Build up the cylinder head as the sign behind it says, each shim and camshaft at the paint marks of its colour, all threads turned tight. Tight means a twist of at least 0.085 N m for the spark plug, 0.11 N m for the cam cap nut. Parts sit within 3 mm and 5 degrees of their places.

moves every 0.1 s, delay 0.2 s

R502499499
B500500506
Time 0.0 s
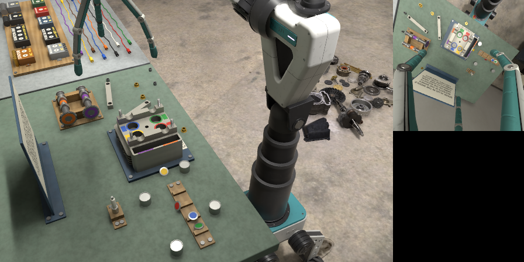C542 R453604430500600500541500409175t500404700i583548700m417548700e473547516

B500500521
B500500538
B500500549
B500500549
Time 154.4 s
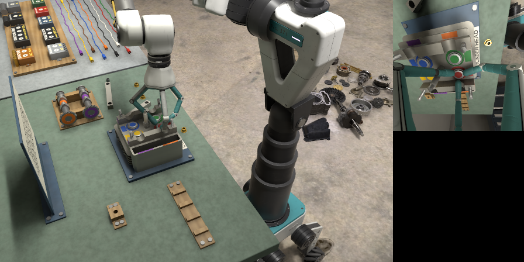C542 R476676442498597477596496474021t500484667i515509667m485508667e449597541

R502494501
R502485503
R502479502507500499500
R501479499519500498500
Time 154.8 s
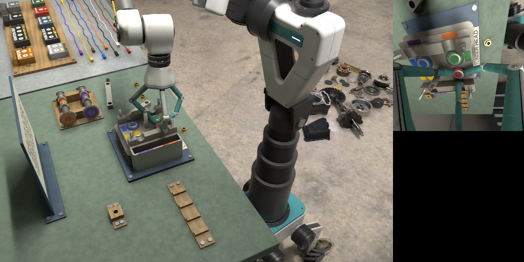C542 R476676442498597477596496474025t500481667i517509667m483510668e449597541

R501484495523500498500
R501490495518500499500
R502495498
Rt500499501
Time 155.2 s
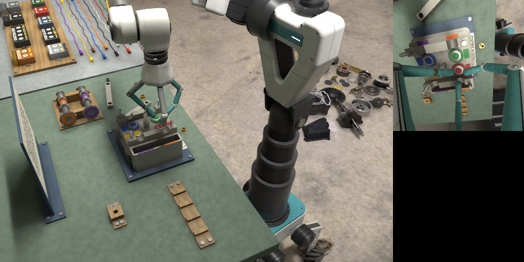C542 R475670443500600495596499474025t500481667i517509667m483510668e446592531

hold
hold
hold
hold
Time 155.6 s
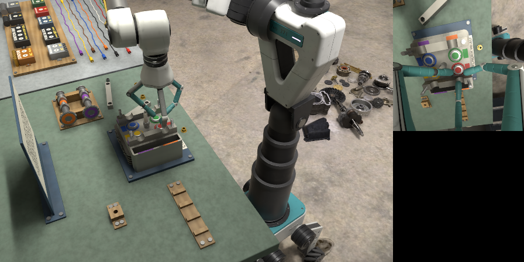C542 R476669443500600500596500473026t500481668i517509667m483510668e446590526

R499485501
R495472504500501500500
R483463513500505500500
R470464522500510500500e510493538
R458475530500516500500e512500546
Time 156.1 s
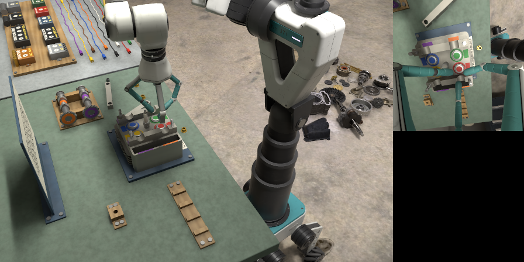C542 R474664444500600500596500473026t500480668i517509667m483510668e446589527

R451487534500519500500e513506548
R448498536500520500500
R447505537500521500500
R447508537501521501500
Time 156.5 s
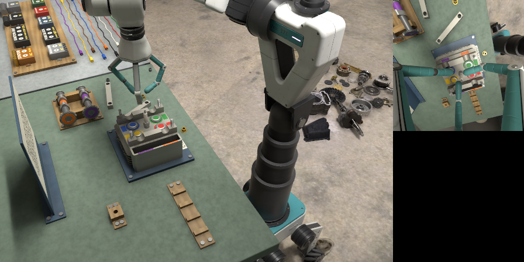C542 R460656454501600499590499456026t500480668i517509667m483510668e450588540

R447509538501521501500
R447509537501521501500
R447509537500521501500
R447509537500521501500e511509521
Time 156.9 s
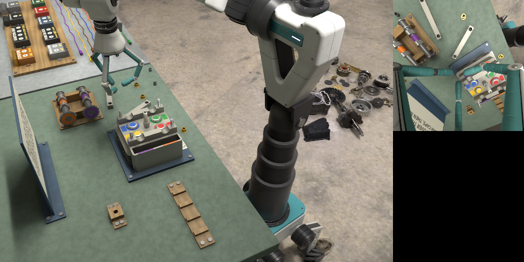C542 R441659467501600500576499435026t500480668i517509667m483510668e454593553

R448511537500521501500e510509519
R449514535500521501500e508508515
R453519533500520501500e505509510
R464524526501515501500
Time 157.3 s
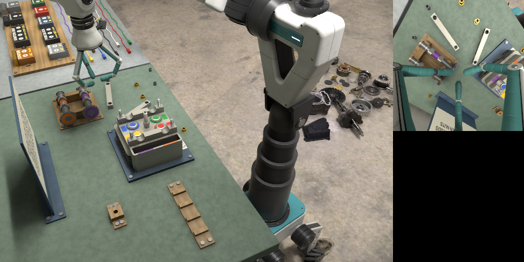C542 R423663480501600499558499418026t500480668i517509667m483510668e458597561

R476527518501510501500
R488520509
hold
hold
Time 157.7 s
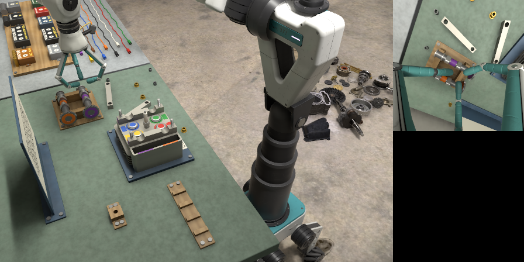C542 R411670488501600500544499410026t500480668i517509667m483510668e459600563

hold
R501499499500500500500
hold
hold
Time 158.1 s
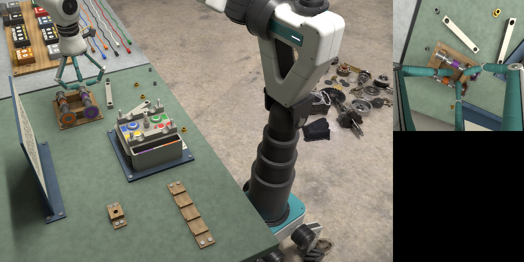C542 R410673489500600500542500409026t500480668i517509667m483510668e459601563

R502498500
hold
hold
R502498500
hold
R502498500
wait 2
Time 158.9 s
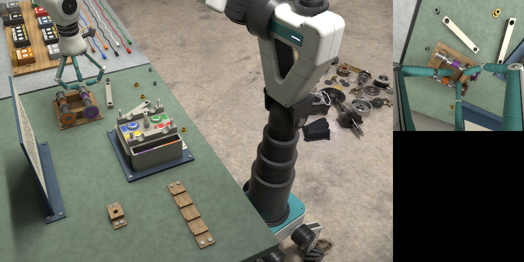C542 R410673489500600500542500409026t500480668i517509667m483510668e459601563

Rt500497504i502502504m498501504
Rt500481519i516509519m484509519
Rt500453530i540523531m460523531
Rt500437525i550529526m450529526
Rt500448512i543525513m458525513
Rt500473501i528516501m472516501
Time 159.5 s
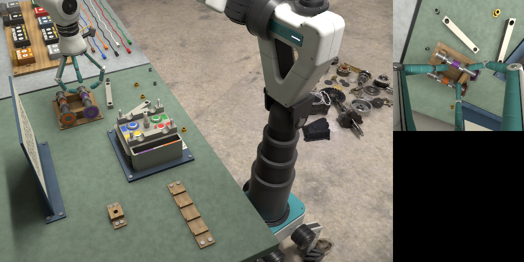C542 R410673489500600500542500409069t500458689i535520688m465520688e459601563

Rt500490499i514508499
hold
hold
R502486499500498500500
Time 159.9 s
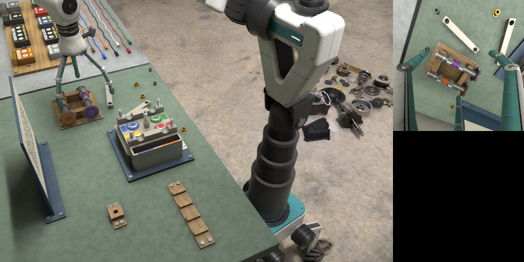C542 R410673489500600500542500409175t500406700i582547700m418547700e459601563

R502476499500493500500
R502476499500478500500
R502483500500462500500
R502491500500451500500
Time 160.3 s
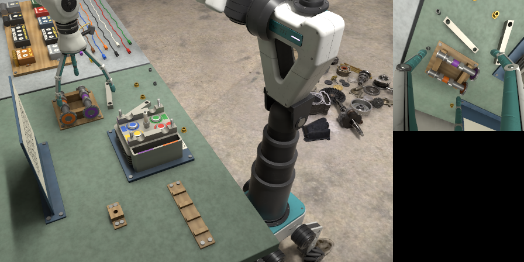C542 R410670489500600500545500411175t500404699i584548699m417548700e459600563

R501494500500446500500e501498500
R501496500500445501500
R501498500500444501500
R502500500500444501500
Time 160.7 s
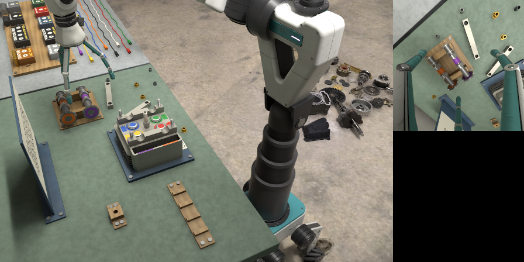C542 R410666489501600500582499443175t500404699i584548699m417548700e459599563

R502502500500444500500
R502503500500444500500
R502503499500444500500e501500501
R502503499500444500500
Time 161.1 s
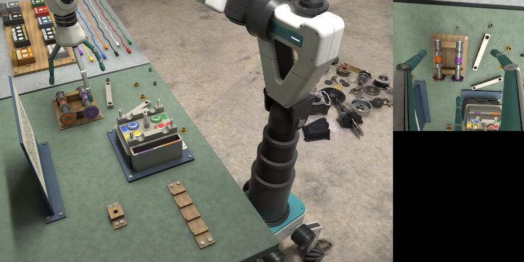C542 R410666489500600500600500497175t500404699i584548699m417548700e459600563

R502505499500446501500
R502512500500457500500
R501517500500471500500
R501514500500485500500
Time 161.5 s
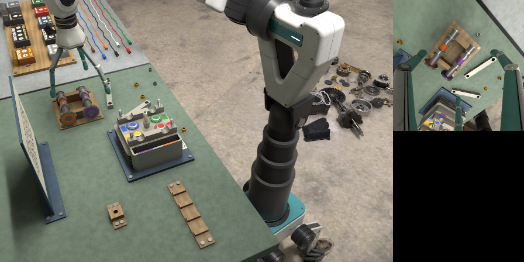C542 R410667489500600500581500559175t500404699i584548699m417548700e459600563

hold
R502502500
hold
hold
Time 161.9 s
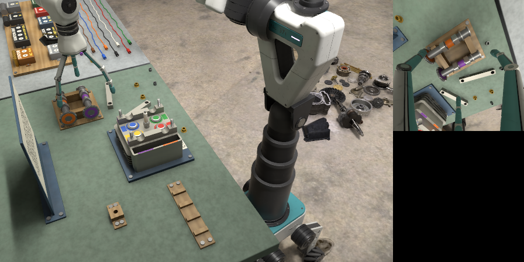C542 R410673489500600500557500582175t500404699i584548699m417548700e459601563

hold
hold
hold
R501498499
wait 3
Rt500503499i496498500m503498499
Rt500511502m511494503
Rt500523506i497498500m520489506
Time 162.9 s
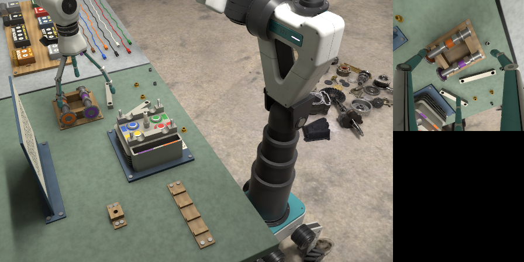C542 R410673489500600500557500582175t500404699i584548699m417548700e459601563

Rt500523505m520489505
Rt500523504m520488504
Rt500521502m520488502
Rt500519501m517490501
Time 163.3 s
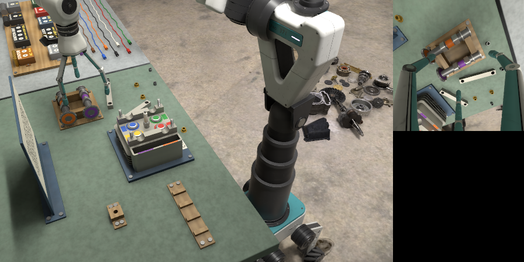C542 R410673489500600500557500582144t500429705i580546699m438536705e459601563

Rt500514499m513493499
Rt500510498m509495498
Rt500508498m507496498
Rt500509498m507496498
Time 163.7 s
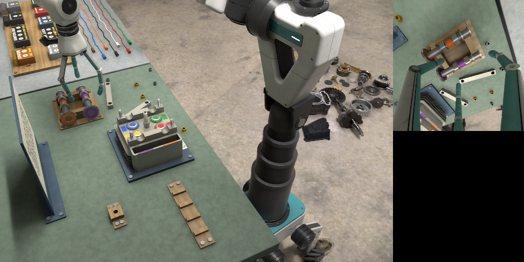C542 R410673489500600500557500582113t500452705i580546699m458524705e459601563

Rt500509497m507496497
Rt500508497m506496497
Rt500507497m506496497
Rm504497498
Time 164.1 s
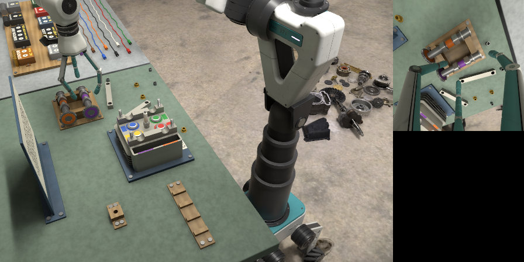C542 R410673489500600500557500582098t500463702i580546699m468519702e459601563

hold
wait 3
R501502499
R501506499
R501512499
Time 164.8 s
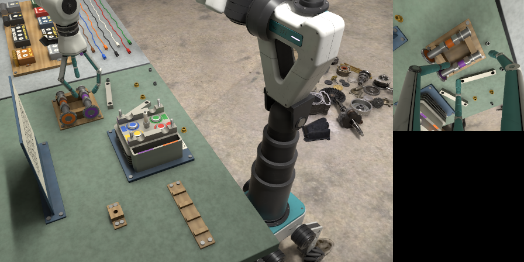C542 R410673489500600500557500582090t500469700i580546699m472515700e459601563

R502516500
R502518500
R502519500
R502517499
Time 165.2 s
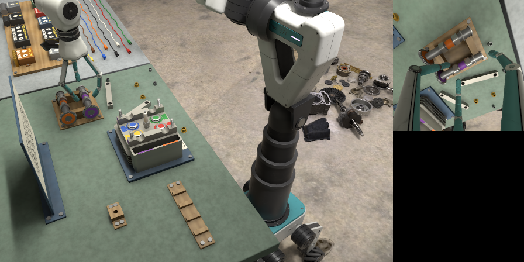C542 R410676489500600500557500582090t500469700i580546699m472515700e459602563

R502514500
R502509499
hold
hold
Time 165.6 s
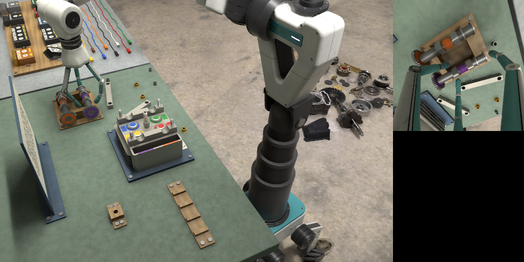C542 R410683489500600500557500582090t500469700i580546699m472515700e459604563

hold
R501498500
hold
Rt500510501i495497500m510495502
Rt500514499m517491496
Rt500514499i495497500m518490495
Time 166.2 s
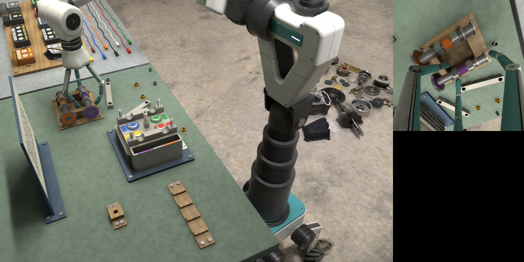C542 R410684489500600500557500582090t500469700i580546700m473515700e459604563

Rt500515498i494497500m518489494
Rt500515497m517488493
Rt500515497
Rt500513496i495497500m516486492
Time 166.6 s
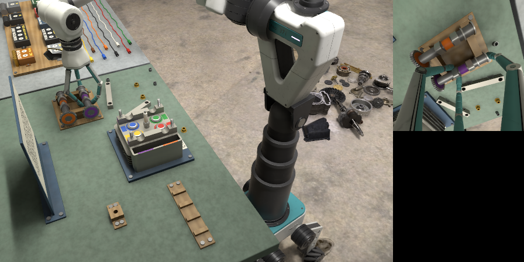C542 R410684489500600500557500582068t500481701i572542699m484511699e459604563

Ri492495501m516486493
Rt500512497i490494501
Ri489492502
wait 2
R502486499
R502472499
R505454495
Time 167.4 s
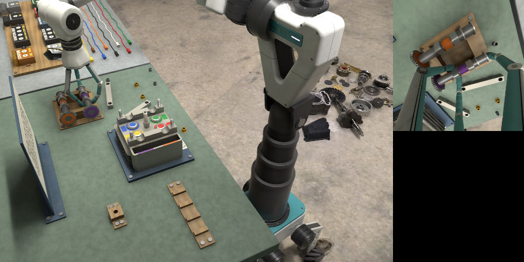C542 R410684489500600500557500582067t500481701i572541699m485511699e459604563

R510442491e501483497
R518438483
R525442476
R533452467500500500500
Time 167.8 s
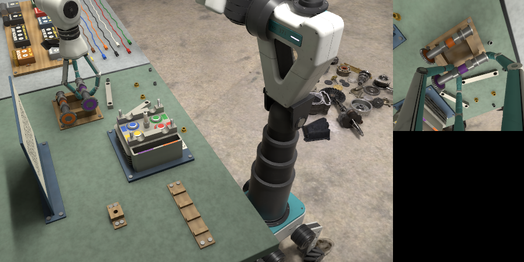C542 R411673488500600500557500582067t500481701i572540699m484511699e459602563

R538462462
R542471457
R544477455
R545481454e489486472
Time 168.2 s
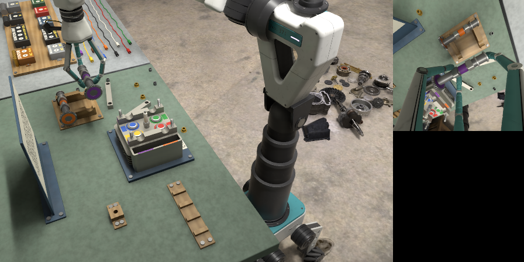C542 R420657478500600500557500582067t500481701i572540699m484511699e457595558

R546483454e490484471
R546484454e490484468
R546485454e490486465
R546489454e491486463
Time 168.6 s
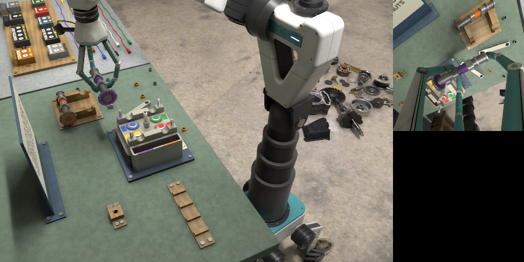C542 R434650462500600500557500582067t500481701i572540699m484511699e453590548

R545496455
R541510459
R535523465
R524532477
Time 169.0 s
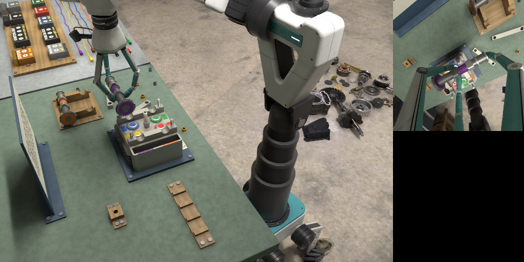C542 R449647447500600500557500582067t500481701i572540699m484511699e449585534

R514533488
R506523496
hold
hold
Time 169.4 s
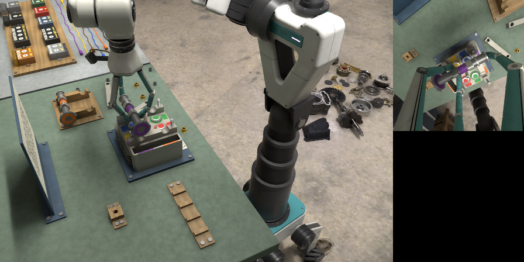C542 R458656437500600500557500582067t500481701i572540699m484511699e446587525

hold
hold
R502500500500501500500
R503504500
R503511500500502500500
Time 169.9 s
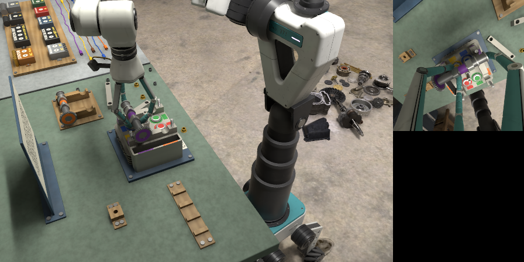C542 R458661437500600500557500582067t500481701i572540699m485511699e446588525

R502515499e499505502
R501514499
R501510500
R502505500
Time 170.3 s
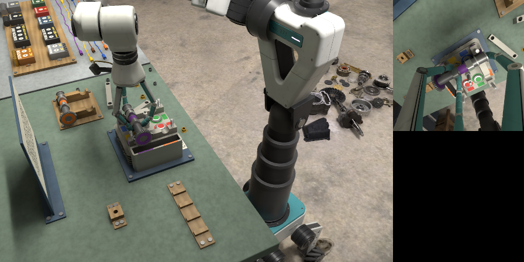C542 R459665437501600500559500581067t500481701i572540699m484511699e446590525

hold
hold
hold
Rt500489499i505503500m488507500
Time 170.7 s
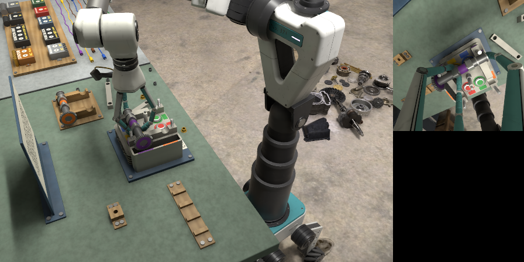C542 R459668437500600499559500581067t500481701i572540699m485511699e446591525

Rt500491498i504502501m489506499
Rt500492498
R502500500t500491499i504503500m494503500
Rt500496500i502503500m499499501
Rt500500501i501502500m501498502
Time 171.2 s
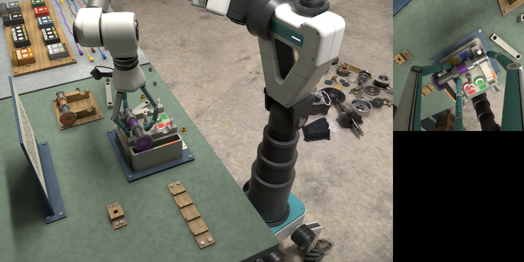C542 R459668437500600499559500581084t500472699i576542699m475516698e446591525

hold
Rt500503500
Rm501499500
hold
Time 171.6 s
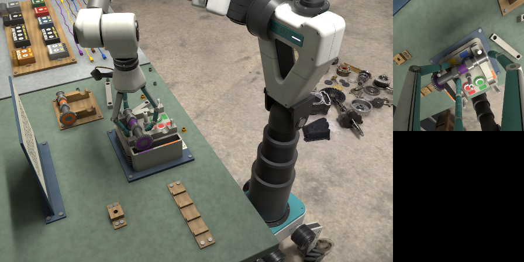C542 R459668437500600500559500581087t500470700i578545699m474515700e446591525

R501499499
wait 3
R501484500
R499468502
R491454507
R479451515
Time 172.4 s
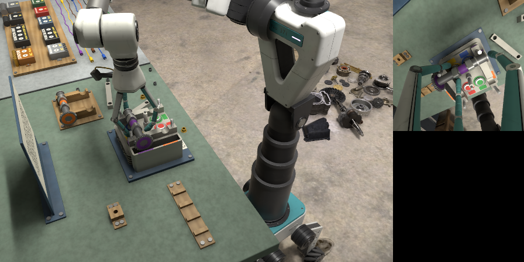C542 R459667437500600500559500581086t500471699i578545699m475515700e446590525

R465463525500499500500
R453480532e508501536
R447497537
R445507538
